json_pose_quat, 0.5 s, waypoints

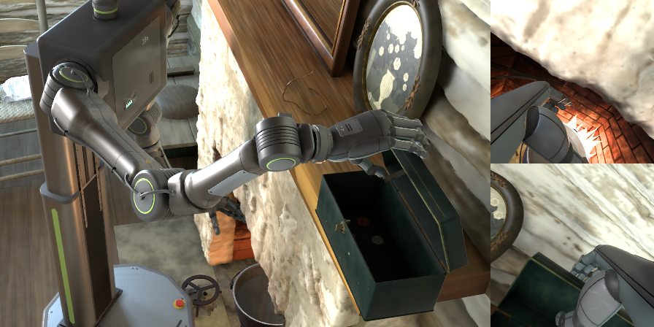R 865 -372 1635, 60 42 -68, 57 38 73, 65, tips 18 14 148, 25 97 149, 5 97 149, -15 98 145, -33 100 130. L 329 279 661, 80 -47 -36, -51 -86 0, 114, tips 18 13 147, 25 -124 148, 5 -124 149, -15 -125 145, -33 -123 122. Camera 917 -1396 2388, -25 74 -63, 93 37 7
{"right": {"position": [0.865, -0.372, 1.635], "rotation": [0.184, 0.429, 0.810, 0.354], "gripper": 0.065, "thumb": [0.018, 0.014, 0.148], "index": [0.025, 0.097, 0.149], "middle": [0.005, 0.097, 0.149], "ring": [-0.015, 0.098, 0.145], "little": [-0.033, 0.100, 0.130]}, "left": {"position": [0.329, 0.279, 0.661], "rotation": [0.147, 0.797, -0.217, 0.545], "gripper": 0.114, "thumb": [0.018, 0.013, 0.147], "index": [0.025, -0.124, 0.148], "middle": [0.005, -0.124, 0.149], "ring": [-0.015, -0.125, 0.145], "little": [-0.033, -0.123, 0.122]}}

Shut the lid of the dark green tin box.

{"right": {"position": [0.863, -0.372, 1.656], "rotation": [0.183, 0.416, 0.818, 0.353]}, "left": {"rotation": [0.146, 0.797, -0.216, 0.545]}}
